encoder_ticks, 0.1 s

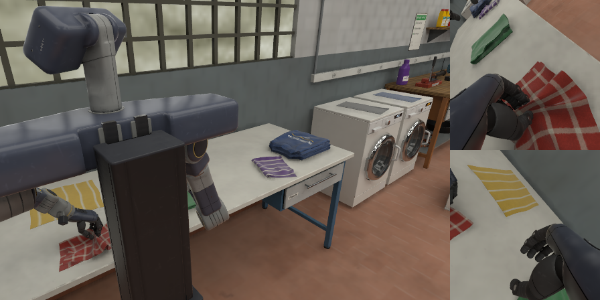R joints 71 22 -58 106 37 -78 -22, 479 -270 972, 8 3 -100, 94 32 9, 44, tips 15 17 124, 21 76 125, 4 76 125, -12 77 122, -27 79 109. L joints 11 77 -134 59 -17 29 88, 480 -12 831, 0 -3 -100, 2 100 -3, 0, tips 18 -46 120, 22 -62 126, 4 -60 125, -13 -56 122, -28 -57 109. Torso joints 680. Base. Camera -585 196 1611, 71 -58 -40, -63 -77 0
2850,2293,1391,3258,2467,1165,1799,44,15,17,124,21,76,125,4,76,125,-12,77,122,-27,79,109,2169,2928,522,2722,1853,2376,3046,0,18,-46,120,22,-62,126,4,-60,125,-13,-56,122,-28,-57,109,680,0,0,2048

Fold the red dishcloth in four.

2850,2293,1391,3258,2467,1165,1799,44,15,17,124,21,76,125,4,76,125,-12,77,122,-27,79,109,2173,2950,520,2743,1855,2375,3058,0,19,-67,109,20,-43,118,5,-51,121,-13,-55,121,-27,-57,109,680,0,0,2048
